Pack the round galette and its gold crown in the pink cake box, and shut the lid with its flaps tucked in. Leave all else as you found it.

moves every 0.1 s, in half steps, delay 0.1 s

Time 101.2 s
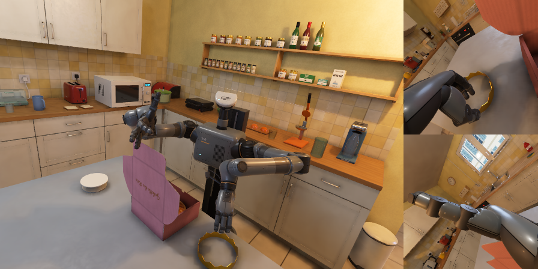C520 R477562422581503442442503419096t622505550i528600624m506653601r479637605e437610542 L540652418501600500508500600033t517478624i526428625m506428625r485428621e628599468

Rt500501500 L496550501
R500500500498500500500 L498544500
L500532500
Rt500501501 L500520502
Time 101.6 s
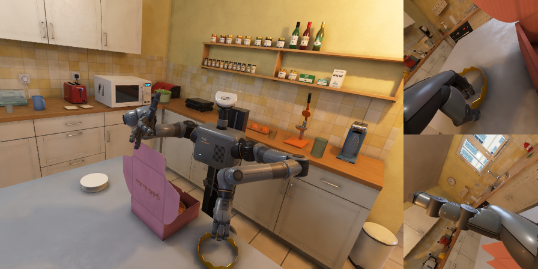C520 R477562422581502442442503419096t622505551i528600624m506653601r479637605e437610542 L539663418501600500508500600033t517478624i526428625m506428625r485428621e626602467

L500508502
hold
Rt500499500
hold
R500500502 Lt500497500i500502500m500503500r500503500
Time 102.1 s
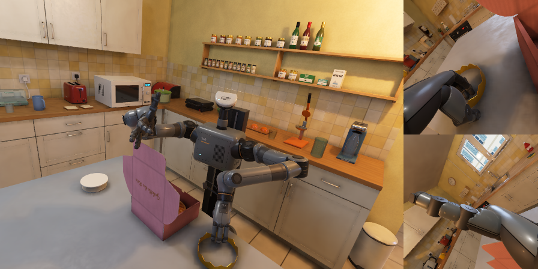C520 R477562422581502442442503419096t622506551i528600624m506653601r479637605e437610542 L539665418501600500508500600033t517478624i526428625m506428625r485428621e626602467

R499502506t500499499 Lt500494500i500504500m500505500r500505500
R499508515 L500500500i500504500m500505500r500505500
R497514525498500500500 Lt500495500i500505500m500505500r500505500
R497518533496500499500 Lt500496500i500505500m500505500r500505500
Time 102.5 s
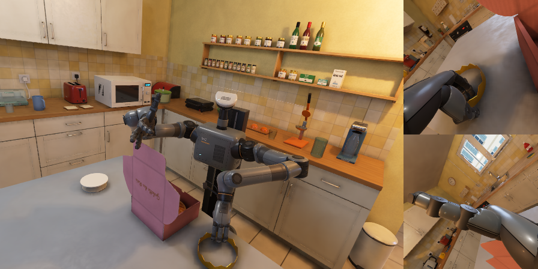C520 R477563424581502442442502419096t622505550i528600624m506653601r479637605e435612544 L539665418501600500508500600022t517472624i525433625m506433625r486433621e626602467

R498520537494500499500t500501500 Lt500496500i500505500m500505500r500505500
R504522536494500499500 Lt500495500i500505500m500505500r500505500
R509518531494500499500t500501501 Lt500495500i500505500m500505500r500505500
R512514526494498499500 Lt500495500i500505500m500505500r500505500
